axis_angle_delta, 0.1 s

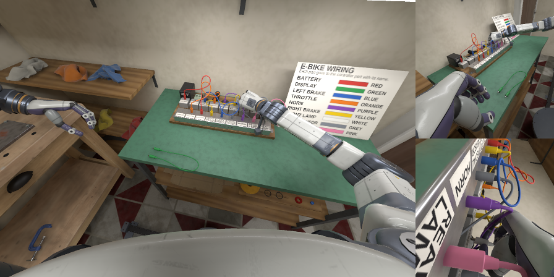R 719 -236 81, 84 -25 -49, 38 91 18, 1, tips 18 34 107, 21 56 109, 7 45 62, -10 43 55, -22 42 50. L 466 407 180, -33 -44 -83, -63 76 -15, 24, tips 15 -28 124, 21 -66 125, 4 -66 125, -12 -67 122, -27 -69 109. Base. Camera 125 -3 539, 61 -3 -79, -5 -100 0

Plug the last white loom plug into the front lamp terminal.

right position: 0.0 0.0 -0.4; rotation: -0.75 0.37 -0.55 0.1; gripper: 0.0; thumb: 0.1 1.0 -0.5; index: 0.0 -1.0 -0.6; middle: 0.0 0.0 0.0; ring: 0.0 0.0 0.1; little: 0.0 0.0 0.0
left position: 0.0 0.0 0.0; gripper: 2.3; thumb: 0.0 0.0 0.0; index: 0.0 0.0 -0.1; middle: 0.0 0.1 0.0; ring: 0.0 0.0 0.0; little: 0.0 0.0 0.0
base: 0.0 0.0 0.0
